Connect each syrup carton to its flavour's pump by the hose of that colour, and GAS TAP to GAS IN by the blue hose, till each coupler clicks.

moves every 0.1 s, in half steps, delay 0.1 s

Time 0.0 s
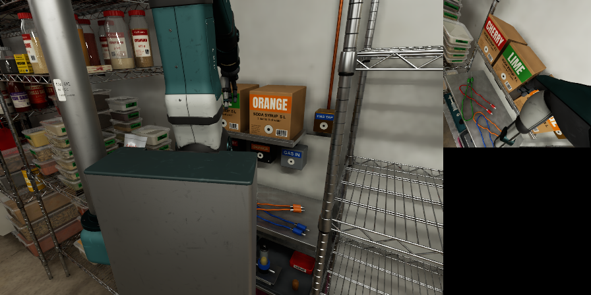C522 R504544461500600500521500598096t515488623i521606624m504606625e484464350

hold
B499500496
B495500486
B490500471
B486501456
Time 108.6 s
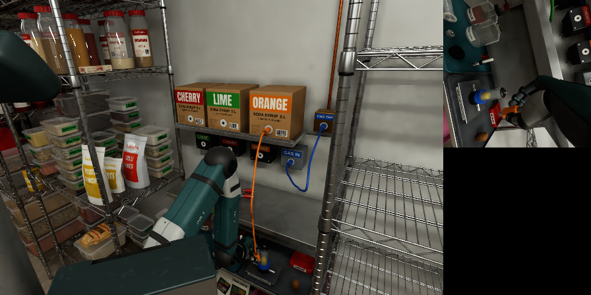C522 R527702441560579513515473595013t515530624i524555625m506560625e495577407

R542474457504502458500m500490496
R544470468504502458500
R543468470503504460500
R541462471501504459500
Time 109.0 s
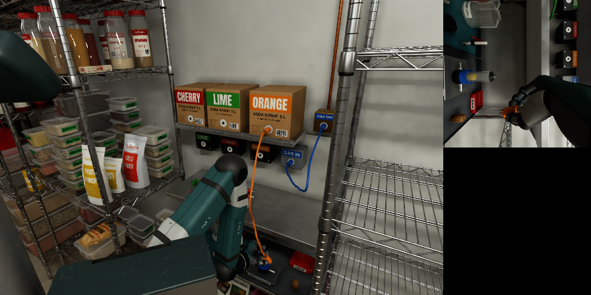C522 R536695432579559514508467594013t516530624i524556625m506560625e502582405

R538456471501506459500
R538450471501506459500
R537444473500508461500
R537432477500508461500
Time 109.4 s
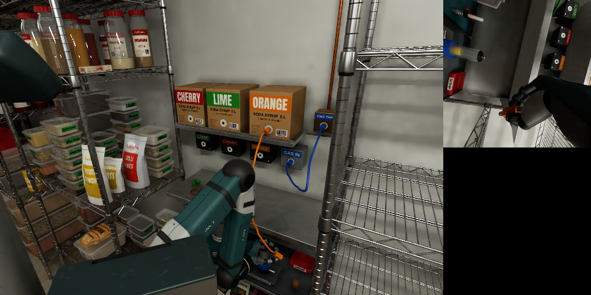C522 R545683426594532510501465594013t516530624i524556625m506560625e508586402

R533420487502508462500
R526408504506504466500
R517404522509500473500
R507410546513492482500
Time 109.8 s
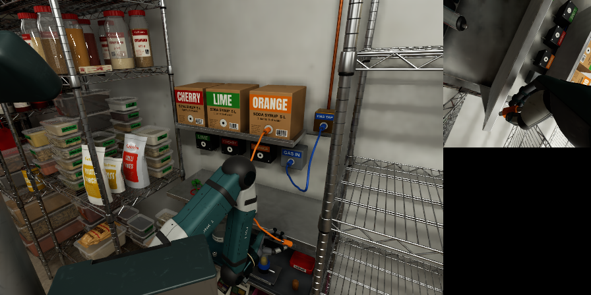C522 R550667425599511508496463593013t516530624i524556625m506560625e507581399

R501420568516488489500
R493428582520482493500
R483432588523480497500
R475436590525478501500
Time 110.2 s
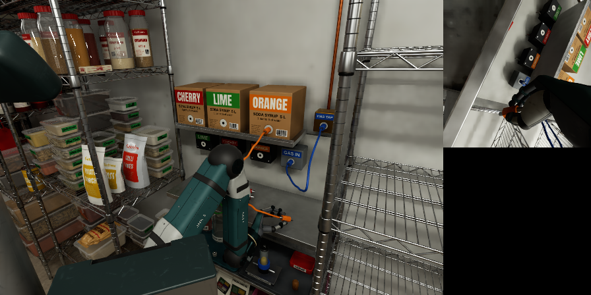C522 R550650439598502518485453587013t516530624i524556625m506560625e499572397

R472438590527476502500
R468442590527476502500
R465444591530474501500
R461446589530474501500
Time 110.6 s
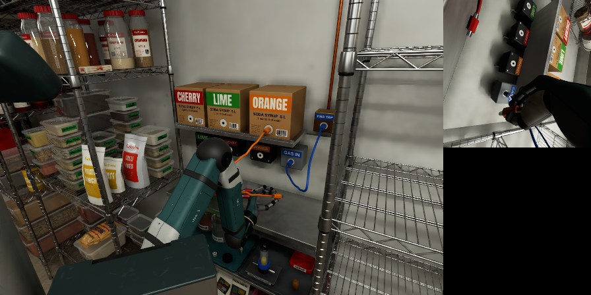C522 R544636460593497536471435570013t516530624i524556625m506560625e489567401

R462450587530474501500
R462452584530474501500
R463458585531474502500
R469462588532474501500
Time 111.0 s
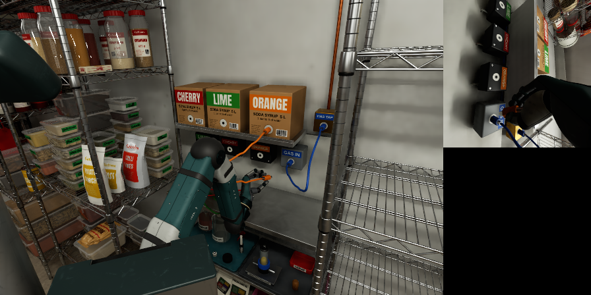C522 R537627476587490549462423552013t516530624i524556625m506560625e486568404

R474468587531476499500
R477474582528478500500
R480480577525478501500
R486486566520482502500
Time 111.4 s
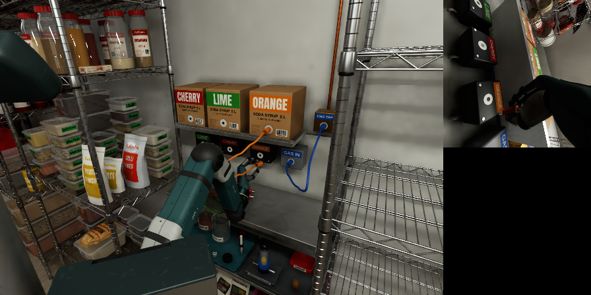C522 R532620495577478560456414525013t516530624i524556625m506560625e485577414

R492494553515486502500
R496498530
R496500511502496501500
hold
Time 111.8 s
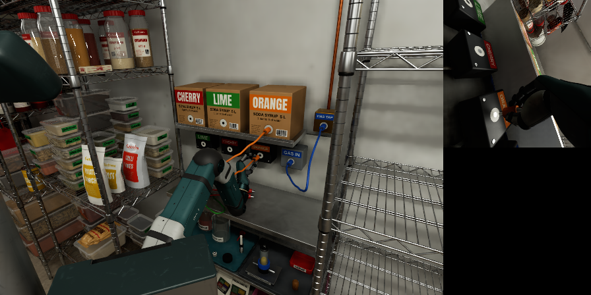C522 R532619503573475563455412516013t516530624i524556625m506560625e485582418

hold
hold
R502500501
R503498502t501521493
R505500503500500500500
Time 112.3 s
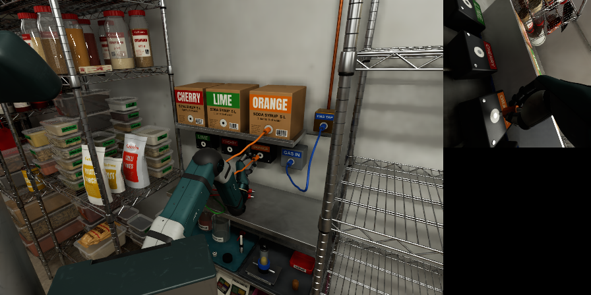C522 R531619503573475564456412516013t516530624i524556625m506560625e485582417

R506500506
R506500506
R505500508
R505500508
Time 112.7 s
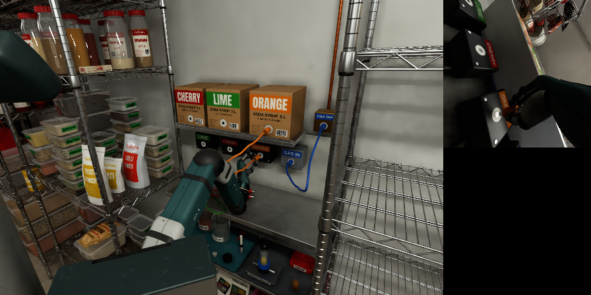C522 R533619504573475564456412516013t516530624i524556625m506560625e485582418

R505498508
R505498508
R505500508
R506500510
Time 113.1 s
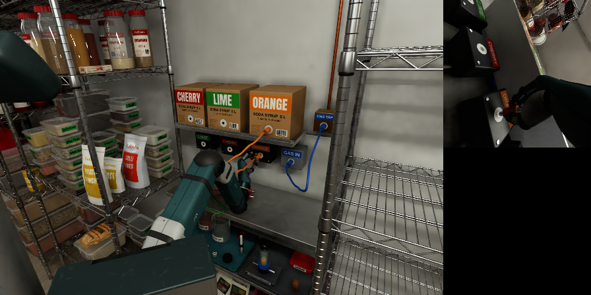C522 R533619505573475563456412516013t515530624i524556625m506560625e485583418

R509500512
R500502500i498491497
R500502500
hold
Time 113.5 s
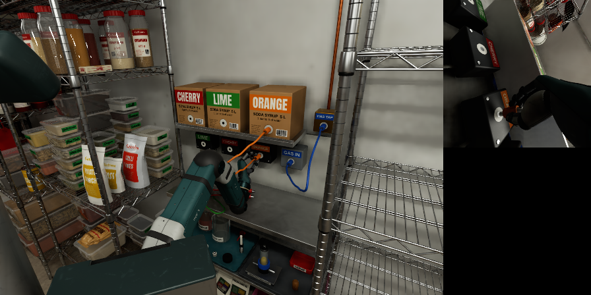C522 R533619505573475563456412516013t515530624i524556626m506560625e485583418

hold
hold
hold
hold
R503504502
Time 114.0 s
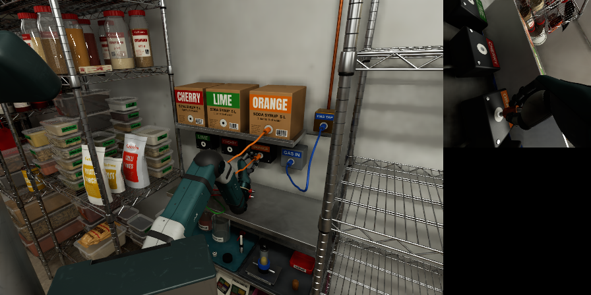C522 R533619505573475563456412516013t515530624i524556626m506560625e485583418

R502508504
R501506505
R499502506
R497496505
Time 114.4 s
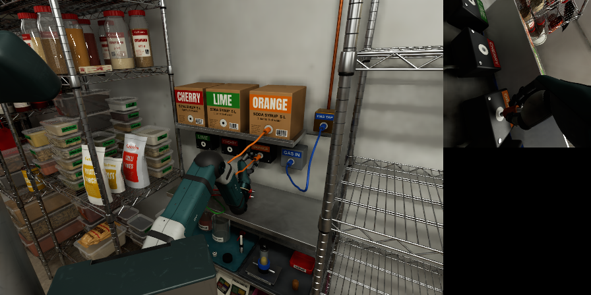C522 R533620505573475563456412516013t515530624i524556626m506560625e486584419

R499494506
R500492504
R502492504
R503492502
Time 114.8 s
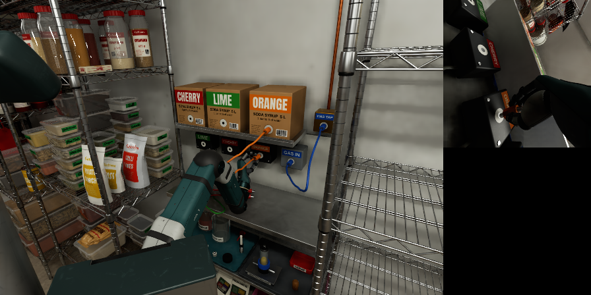C522 R533619505573475564456412517013t515530624i524555626m506560625e485583418

R506494501
R509496501502500501500
R509498501
R508502502t504521493m499489495
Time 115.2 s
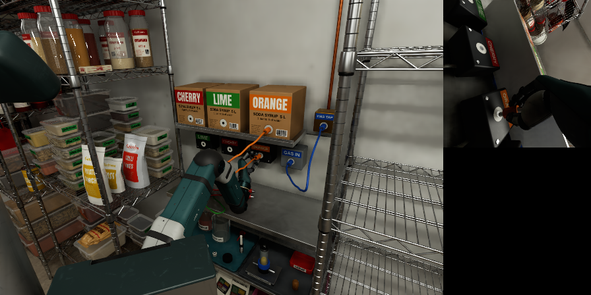C522 R534618505573476564456411516013t515530624i524556626m506561626e486583418

R505504503
R504506505
R502508504
R500508507
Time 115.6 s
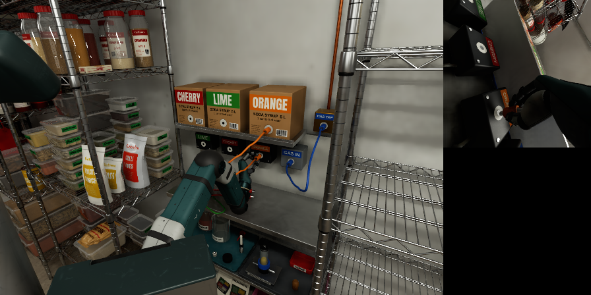C522 R534619505573475563456411516013t516530624i524556626m505559625e486583418

R499506509
R502500508
R504494509
Rt501521493m501492496
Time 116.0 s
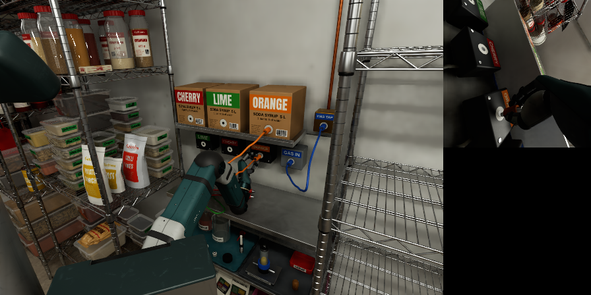C522 R534619505573475564456412516012t516530624i524556626m505559624e486584419

hold
R505498508500500500500
hold
hold
